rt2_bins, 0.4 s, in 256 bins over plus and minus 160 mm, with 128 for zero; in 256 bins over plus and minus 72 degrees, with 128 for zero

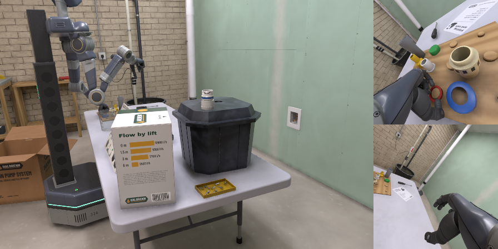R 420 -141 935, 30 29 -91, 66 63 42, 67, tips 15 6 125, 24 88 125, 7 87 125, -10 40 66, -21 39 59. L 336 570 527, 0 0 -100, -90 -44 0, 21, tips 17 -22 107, 17 -73 107, 6 -44 74, -10 -40 66, -22 -39 59. Base. Camera -248 -1887 1107, 49 83 -28, 86 -52 -4

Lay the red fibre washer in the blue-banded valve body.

0 128 128 128 128 128 128 77 128 128 128 128 128 128 128 128 128 128 128 128 128 128 128 129 128 132 128 128 128 238 129 126 127 129 130 128 128 128 125 128 128 125 128 127 125 128 128 128
